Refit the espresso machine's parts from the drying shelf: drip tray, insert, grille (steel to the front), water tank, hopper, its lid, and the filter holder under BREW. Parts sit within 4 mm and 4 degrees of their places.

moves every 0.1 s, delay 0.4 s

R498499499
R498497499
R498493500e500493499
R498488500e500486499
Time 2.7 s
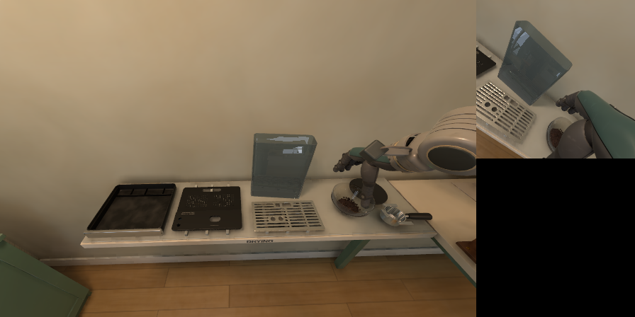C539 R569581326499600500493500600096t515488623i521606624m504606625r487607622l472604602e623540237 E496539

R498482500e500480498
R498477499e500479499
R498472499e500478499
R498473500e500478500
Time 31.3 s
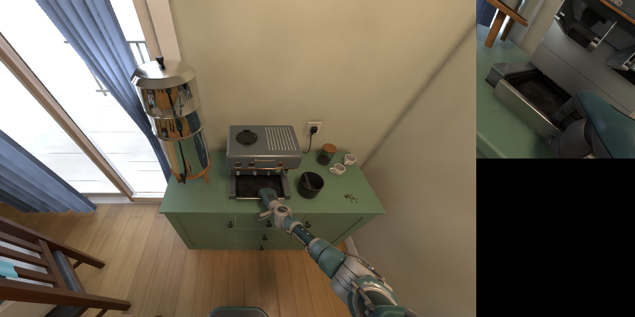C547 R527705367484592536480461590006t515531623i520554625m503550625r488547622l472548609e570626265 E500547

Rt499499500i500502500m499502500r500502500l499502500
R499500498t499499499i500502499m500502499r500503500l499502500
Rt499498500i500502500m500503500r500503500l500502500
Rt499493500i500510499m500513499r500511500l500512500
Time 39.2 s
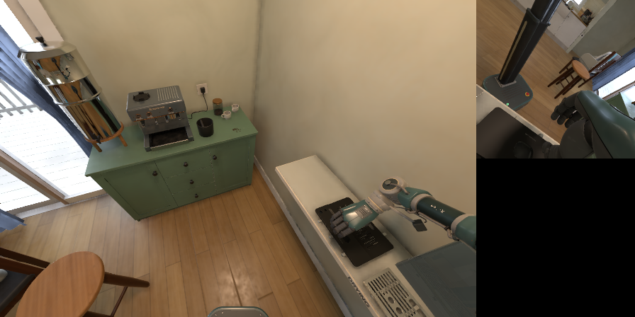C547 R598665311493600497409493460038t515521624i521573625m504573626r487574622l473576609e618575258 E500547

hold
hold
R501514496
R503528493499499500500
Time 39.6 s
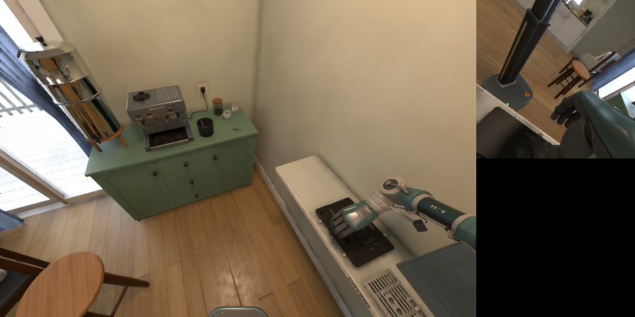C547 R598665311493600497409493460038t515521624i521573625m504573626r487574622l473576609e618575257 E500547

R502531493
R501525495
R500521497500499499500
R499517498
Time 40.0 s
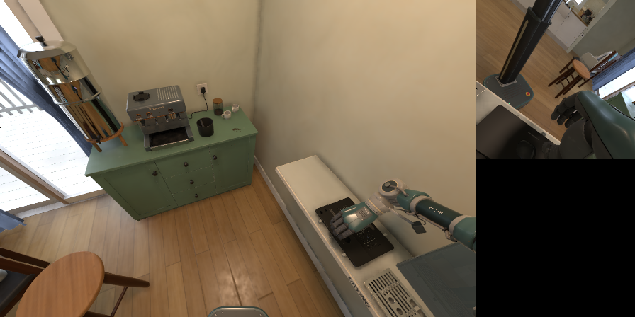C547 R598669310493600497409493460038t515521624i521573625m504573626r487574622l473576609e618576258 E500547

R499509499
R499503499
hold
hold
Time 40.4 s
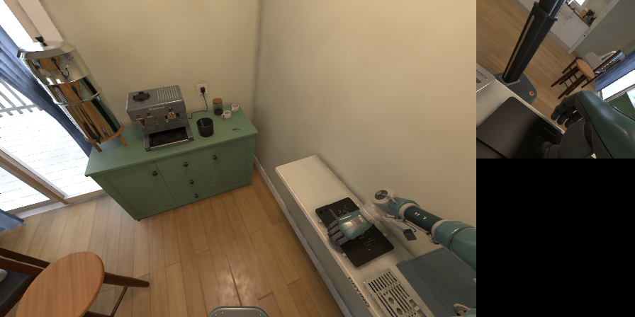C547 R599680308493600496409492459038t515521624i521573625m504573626r487574622l473576609e614582261 E500547

Rt500503500i500497500m500497500r500497500l500498500
Rt500505500i500495500m500494500r500495500l500495500
Ri500495500r500494500
Rt500504500i500495500m500494500r500494500l500495500
Rt500503500i500495500m500494500r500494500l500495500
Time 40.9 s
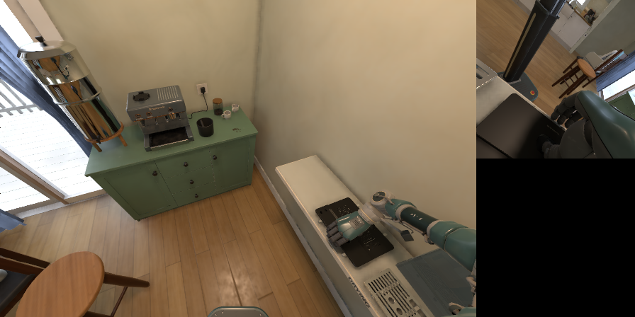C547 R599682308494600496409493459037t515521624i521573625m504573626r487574622l473576609e613584262 E500547

Rt500503500i500495500m500494500r500494500l500495500
Rt500499500i500499500m500499499r500494500l500495500
Rt501510498i500496499m500498499l500494500
Rt502520494i500492497m500496498r500497499
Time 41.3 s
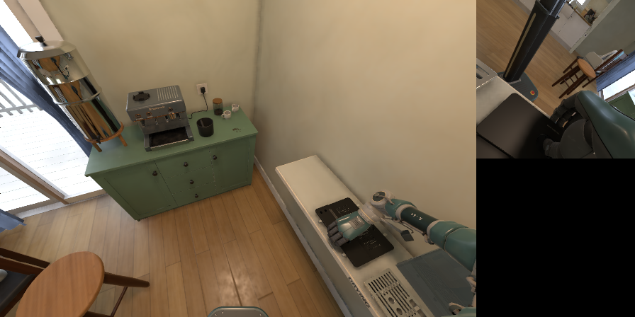C547 R599682308494600496409493459026t515525624i521567625m504566626r487567622l473570609e613584262 E500547

Rt502527491i500487495m500494497r500496499
Rt502525492r501495498
Ri500485495m500493497l500499500
Rt501524492
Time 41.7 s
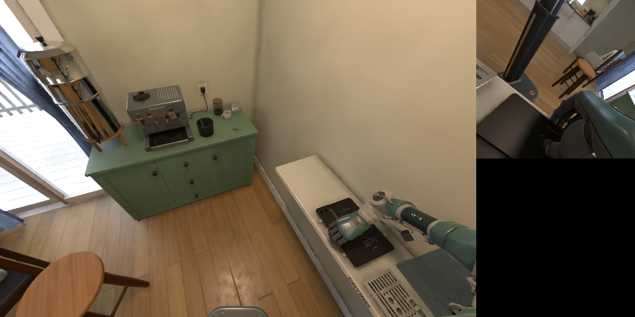C547 R599682308494600496409493459023t515526624i521565626m504564625r487562622l473563609e613584262 E500547

Ri499486496r500496499l500499500
Rm501493498r500497499
R499498499
R499494499
R499489499
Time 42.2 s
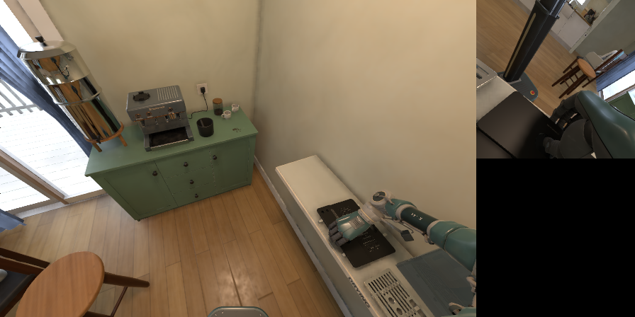C547 R599682308494600496409493459021t516527624i522565625m504563625r488561622l473561609e613584262 E500547

R499483499
R498479499
R498476499
R499476499
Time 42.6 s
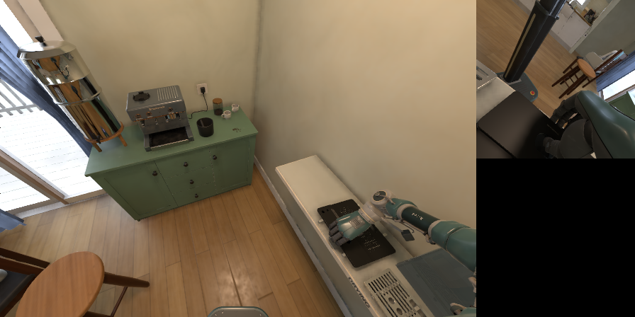C547 R599680308494600496409493459021t516527624i521565625m504563625r487561622l473561609e614583262 E500547

R499484499
Rt500525492m500494498r500496499
hold
R499499499
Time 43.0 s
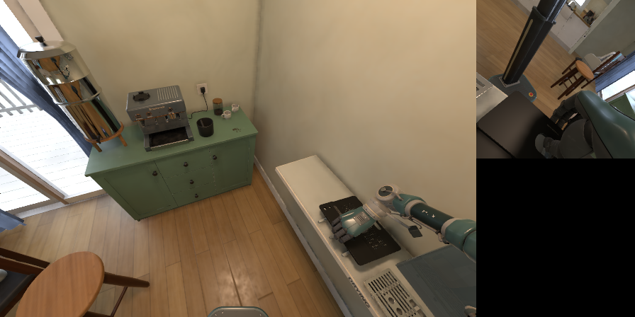C547 R599672308494600496409493459021t516527624i521565625m504563625r487561622l473561609e616579259 E500547

hold
B503502501
B507505503
Rt499525491r501496498 B513508505
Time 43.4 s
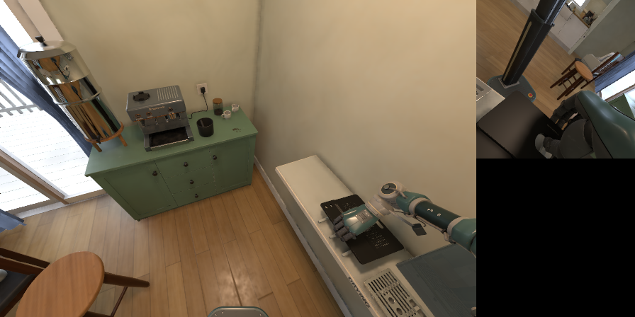C547 R599669309494600496409493459021t516528624i521565625m504563625r487561622l473561609e617577258 E500547

B518511507
B524514509
B528517511
B532520513
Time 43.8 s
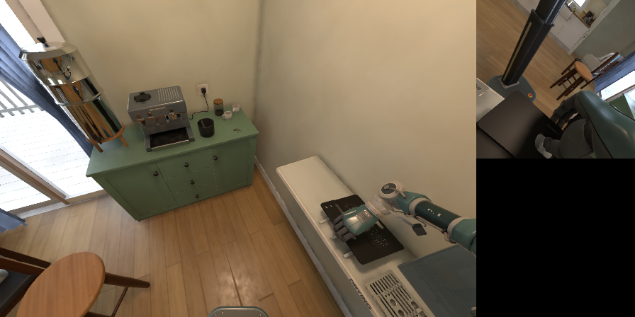C547 R599669309494600496409493459021t516528624i521565625m504563625r487561622l473561609e617577258 E500547

B536523514
B540526515
B544528517
B547530519
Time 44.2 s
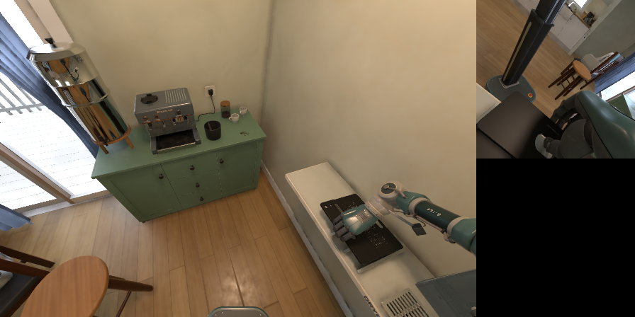C547 R599669309494600496409493459021t516528624i521565625m504563625r488561622l473561609e618577256 E500547

B550531520
B552533520
B554534521
B556536522
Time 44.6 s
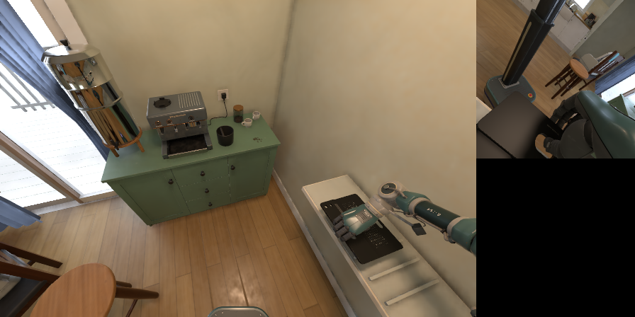C547 R599669309494600496409493459021t516528624i521565625m504563625r488561622l473561609e619577255 E500547

B557536523
B558537523
B558537523
Rt498525492r500497499 B557536522
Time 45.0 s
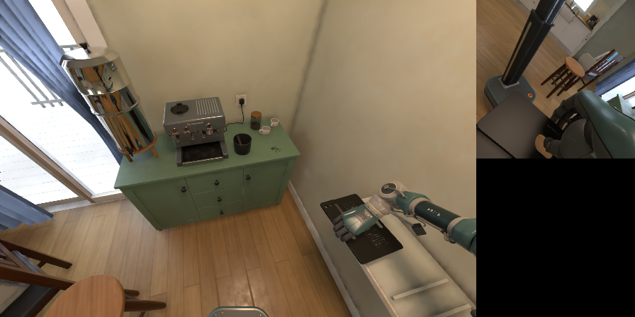C547 R599669309494600496409492459021t516528624i521565625m504563625r488561622l473561609e619577254 E500547

B556536522
B555535521
B554534521
B551532520
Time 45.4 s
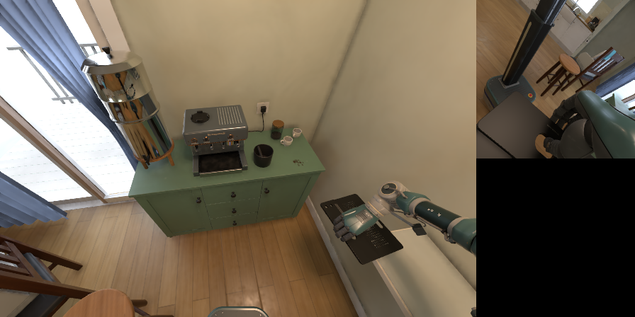C547 R599669308494600496409493459021t516528624i521565625m504563625r488562622l473561609e620576253 E500547

B549531519
B546529518
Rt501525491i500487496r501495498 B542527517
B538524515
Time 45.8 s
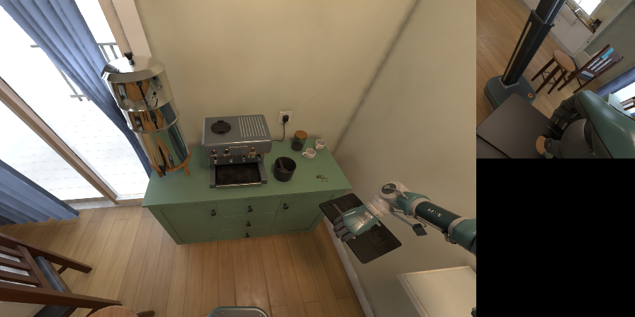C547 R599669308494600496409493459021t514527624i521564625m504563625r487562622l473561609e620576254 E500547

B534522513
B531519512
B526516510
B521512508
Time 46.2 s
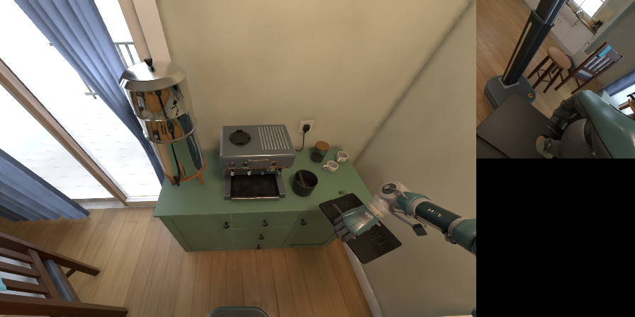C547 R599669308494600496409493459021t514527624i521564625m504563625r487562622l473561609e619576254 E500547

B515509506
B510506504
B505504502
hold
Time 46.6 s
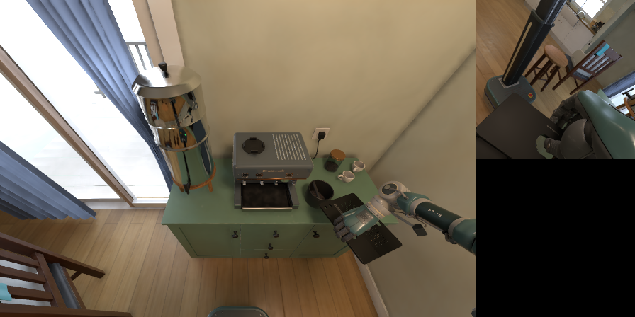C547 R599669308494600496409493459021t514527624i521564625m504563625r488562622l473561609e619576255 E500547

hold
hold
Rt502526491r500496499
hold
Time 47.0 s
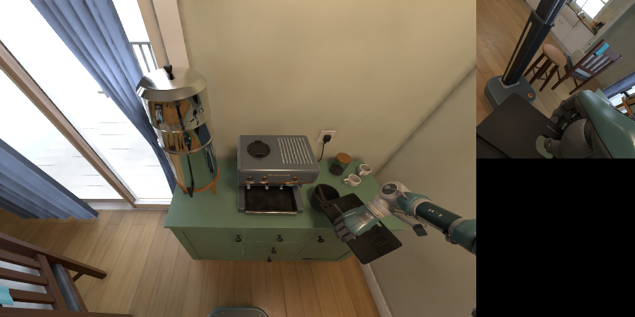C547 R599669308494600496409493459021t514527624i521564625m504563625r488562622l473561609e618576257 E500547

hold
hold
hold
hold
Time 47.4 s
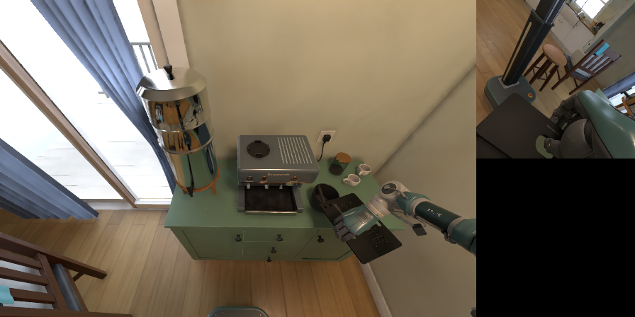C547 R599669309494600496409493459021t515527624i521564625m504563625r487562622l473561609e617577258 E500547

hold
Re500495506
Re500491509
Re499491509
R498499499e499492509
R498500498e499492509
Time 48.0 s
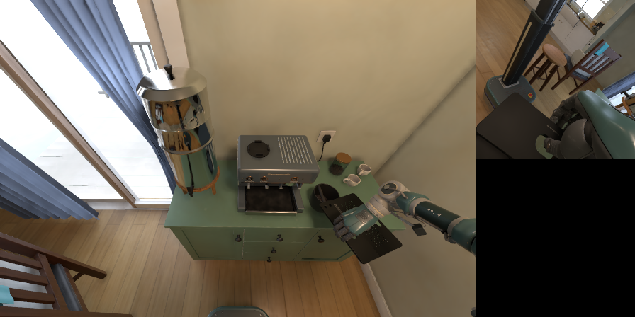C547 R599669308494600496409492459021t515527624i521564625m504563625r487562622l473561609e617576258 E500547

Re499493508
Re498491510
Re498492509
R498499499500501500500e498493509
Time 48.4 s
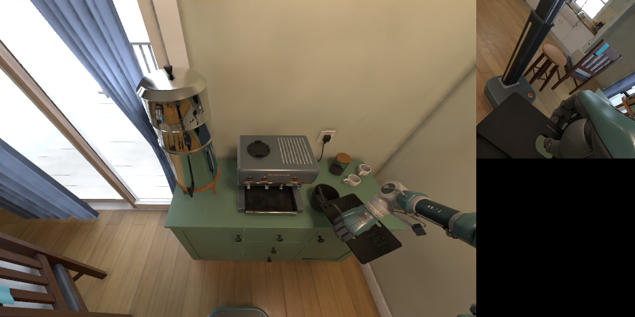C547 R599669309494600496409493459021t515527624i521564625m504563625r487562622l473561609e617572261 E500547

R487500499500509500500
R471500501500519500500
R461501500499526501500
R458502501499528501500
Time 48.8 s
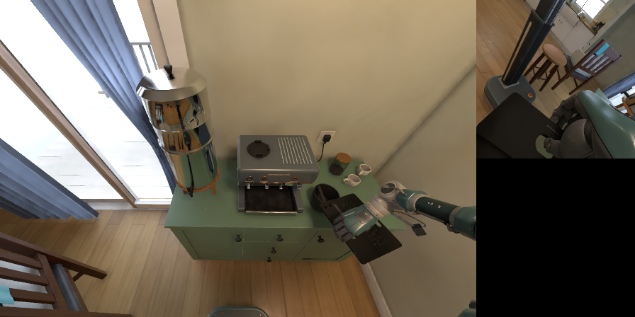C547 R599669308494600496409493459021t515527624i521564625m504563625r487562622l473561609e617568264 E500547

R458502502500529501500
R458502503500528501500
R459503503500528501500
R460505504500528500500
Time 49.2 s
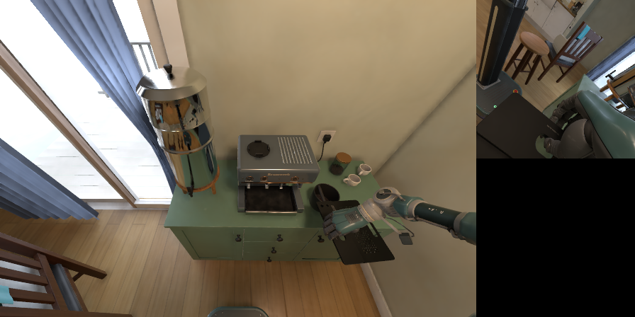C547 R587670309492600497401492486021t515527624i521564625m504563625r487562622l473561609e619566261 E500547

R462507507499529499500
R463509510499529499500
R464511515499528499500
R466514518499527498500
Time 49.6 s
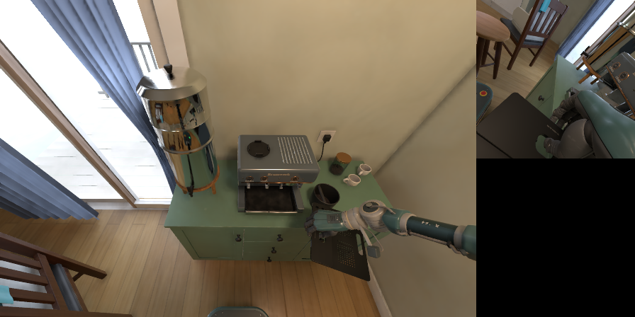C547 R570672311491600499404492527021t515527624i521564625m504563625r487562622l473561609e620565257 E500547

R468516521498528497500e476509544
R471518522498528497500e475516537
R473521520497528496500e473524532
R472520522498527496500e472530526
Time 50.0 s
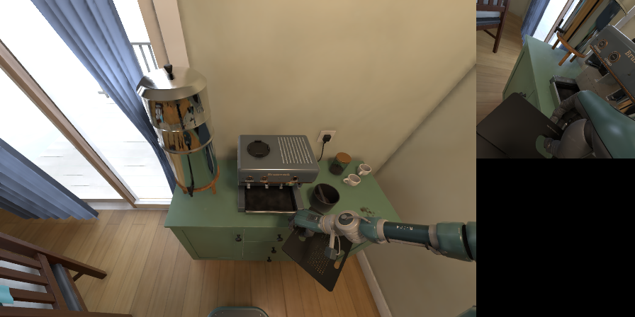C547 R554676316493600500424494564021t515527624i521564625m504563625r487562622l473561609e617566265 E500547

R472520522498527496500e470534522
R472520523498527497500
R480514516498520498500
R490505506
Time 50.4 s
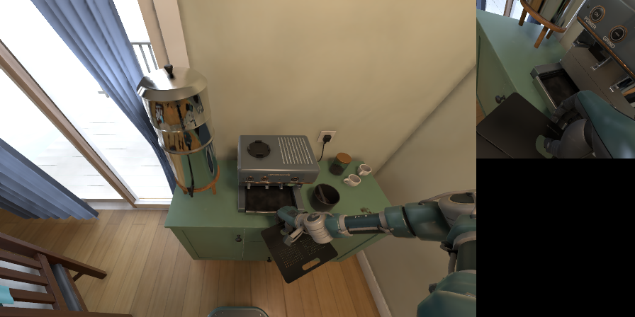C547 R542685325497600498456500590021t515527624i521564625m504563625r487562622l473561609e606572282 E500547

Rt502526491i499487496r501495498
R501499499501500499500
hold
hold
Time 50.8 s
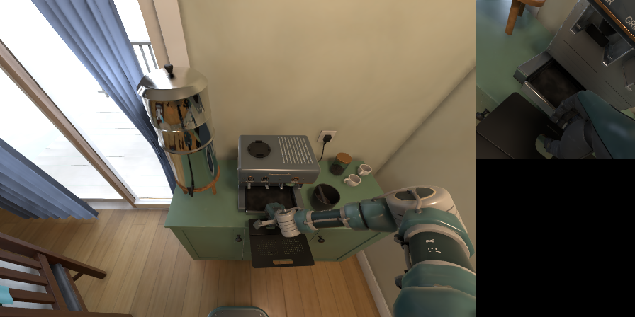C547 R533692333500600495487505599021t515527624i521564625m504563625r487562622l473561609e594584290 E500547

hold
hold
R499500513499500500500
R499502527
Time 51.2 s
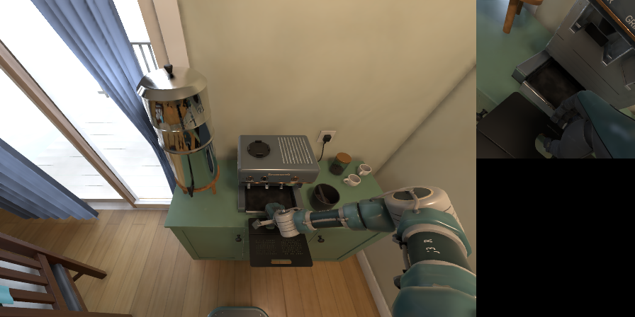C547 R533692333501600496487504599021t516527624i520564625m504563625r488562621l473561609e593585291 E500547

R499503535498500499500e482497516
R500504534e479495518
R500502533499501499500m500495499r500497499
R500503530498501499500
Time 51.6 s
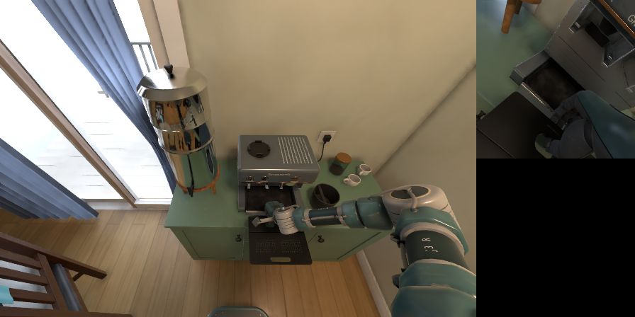C547 R533693338501600495487505599021t516527624i520564625m504563625r488561621l473561609e592585292 E500547

R500505526
R499507520500500499500e486510504
R499508514e489512501
R499508511500500499500
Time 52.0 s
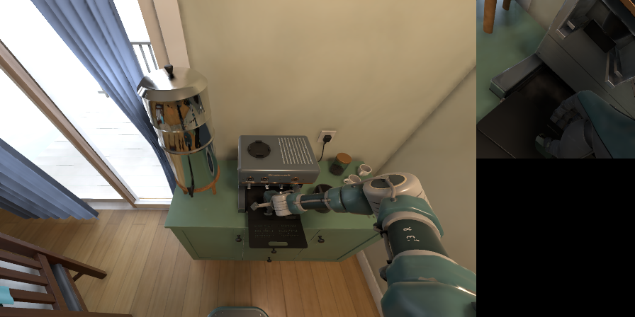C547 R533695352502600493488507599021t516527624i520564625m504563626r487562621l473561609e584584298 E500547

R498505507
R495502502t500526491m500494498
R495500499
R495499499
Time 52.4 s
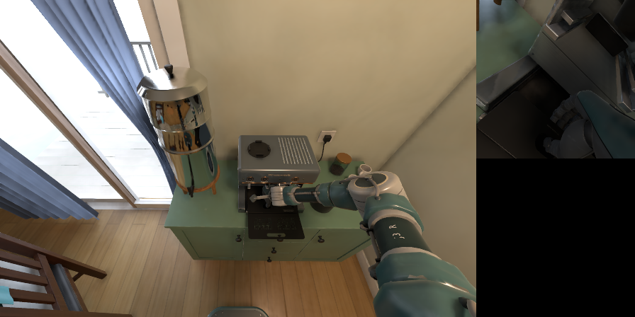C547 R533698360503600492488508599021t516528624i520565625m504563626r487562622l473561609e578586301 E500547

R497500500500500501500
R499501502500500503500
R500502502500500503500
R500502502501501502500
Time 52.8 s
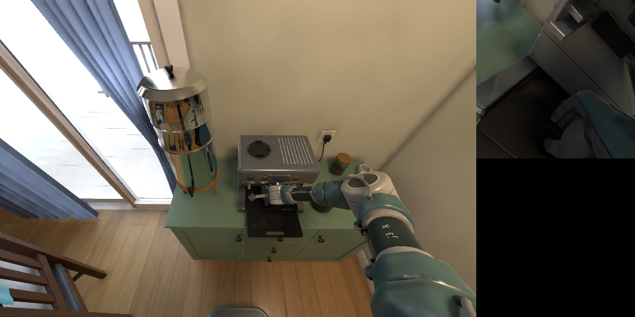C547 R532700362503600492488509599021t515528624i520565625m504563626r487562622l473561609e575588302 E500547

R501502502502501501500
R502501502503500500500
R503500502504500500500
R502500502504500500500
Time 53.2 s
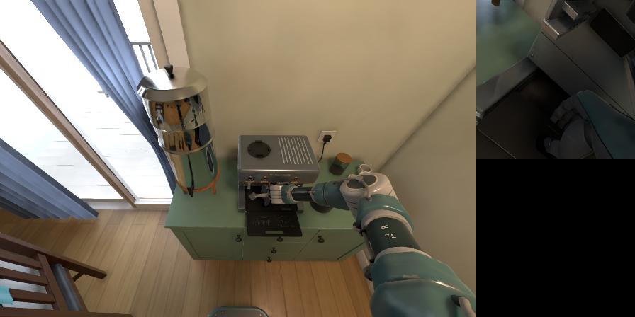C547 R532700363500600492488508599021t515528624i520565625m503563626r487562622l473561609e574588302 E500547

R501501503505500500500
R500501505505500499500
hold
R499501501t499519494i500489497m501495498r501497499
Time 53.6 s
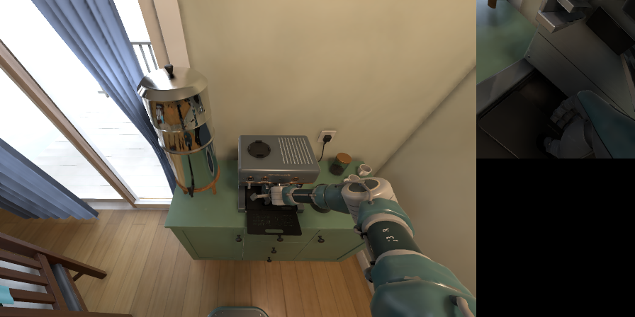C547 R532701364499600496489504599021t515528624i520565626m503564626r487562622l473561609e575591300 E500547

Rt500506498i500496499m500498499r500499500
Rt500499500i500501500m500501500r500501500l500501500
Rt500499500i500501500r500501500l500502500
Rt500498500i500502500m500502500r500502500l500503500
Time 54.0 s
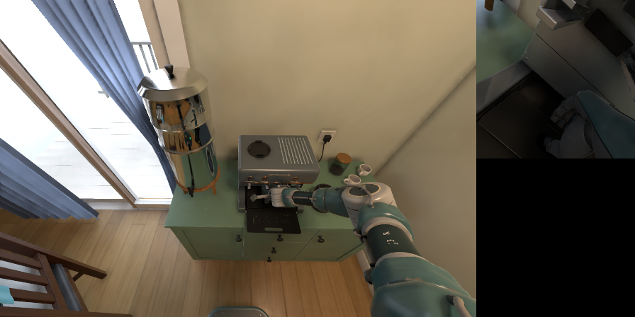C547 R532701366499600500489500599021t515528624i520565626m503564626r487562622l473561609e576593299 E500547

Rt500498500i500502500m500502500r500503500l500503500
Rt500496500i500504500m500504500r500504500l500504500
Rt500497500i500503500m500504500r500504500l500504500
Rt500499500i500501499m500503499r500504500l500507500
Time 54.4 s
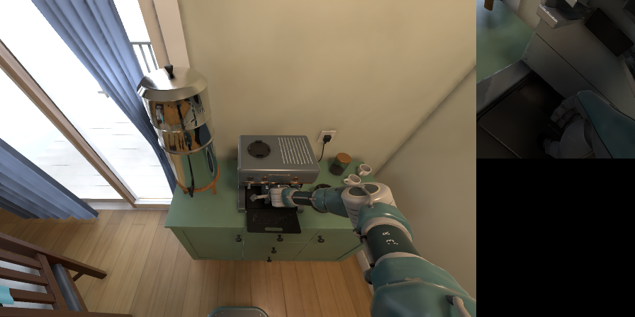C547 R532701366499600501489499599025t516526624i520567626m504565626r487564622l473562609e575593299 E500547

Rt500501500
R499498499
R499495497
R499492494501500500500
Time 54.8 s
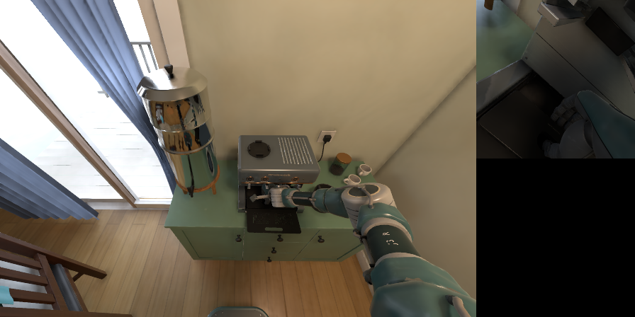C547 R532701366499600501489499599032t515523624i520571626m503569626r487568622l473567609e576593298 E500547

R499489492503500500500i501499500m500499500
R499487490506500500500
R499486489512500500500
R500487487518500499500
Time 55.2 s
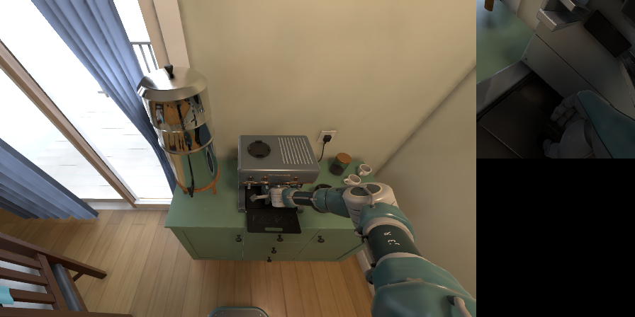C547 R532700366499600501489499599031t516524624i520570625m503570625r487570622l473571609e576593298 E500547

R501488485522500499500e518520471
R502490485524501500500e513521472
R505494483524503502500e509523471
R509497479523505503500e505523471
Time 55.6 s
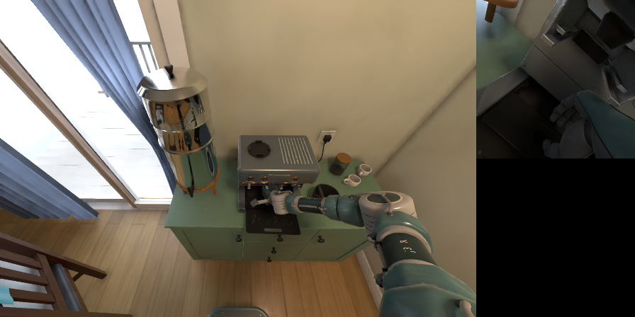C547 R532695362499599514489486598030t516524624i521569625m503569625r487570622l473571609e583594293 E500547

R511499477523506503500e500522474
R510500479522505503500
R505500486514503502500
hold
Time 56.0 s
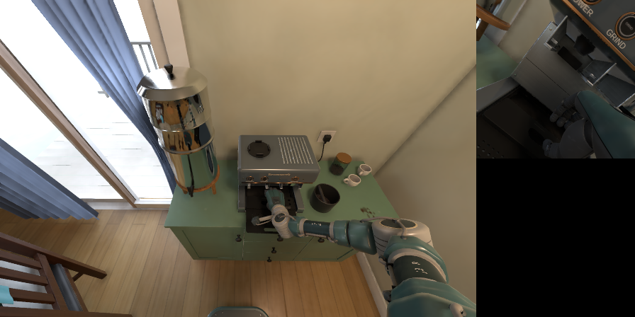C547 R534691357499589546493454589030t516524624i521569625m503569625r487570622l473571609e590602281 E500547

R499500499501500500500
hold
hold
R500500499
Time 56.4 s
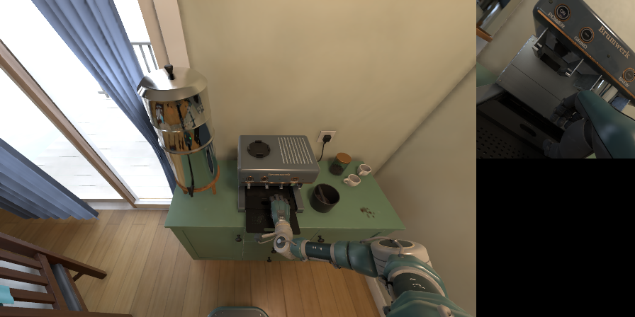C547 R538690351499575566500434575030t516524624i521569625m503569625r487570622l473571609e589610273 E500547

hold
R499501497501500500500t499504500i500496500m501495500r500494499l500495500
R499503493504500500500
R499504489506500500500m500495500r500494500l500495500
R499504489506500500500t500504500i500496500m500495500r500495500l500495500
R498505490506500500500m500495500r500495500l500495500
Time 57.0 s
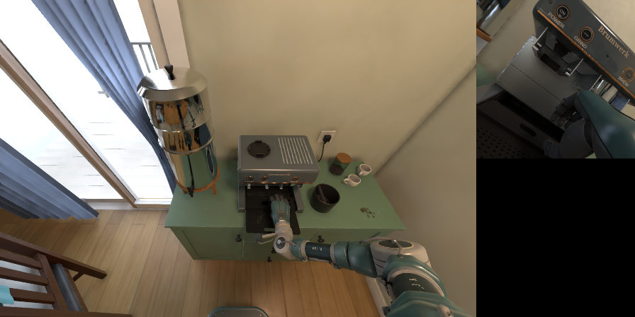C547 R538690351499575566500434575030t516524624i521569625m503569625r487570622l473571609e589611273 E500547

R498506492505500500500t500503500i500496500m500495500r500495500l500495500
R499508494504500500500t500503500i500496500m500495500r500495500l500495500
R499508496503500499500t500504500i500496500m500495500r500495500l500495500
R499506501502500499500t500504500i500496500m500495500r500495500l500495500
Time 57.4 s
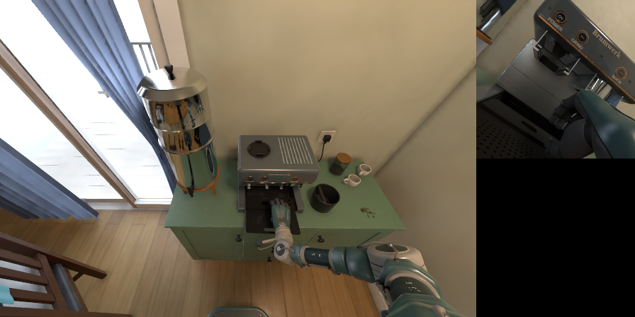C547 R538692348499570571500429570021t515528624i521565625m504563625r487563622l473565609e587613271 E500547

R499504510502500500500t500503500i500496500m500495500r500495500l500495500
R499503517t500503500i500496500m500495499r500495500l500495500
R500503519501500500500t500503501i500496500m500497500
R500502519501500500500i500495500m500498500
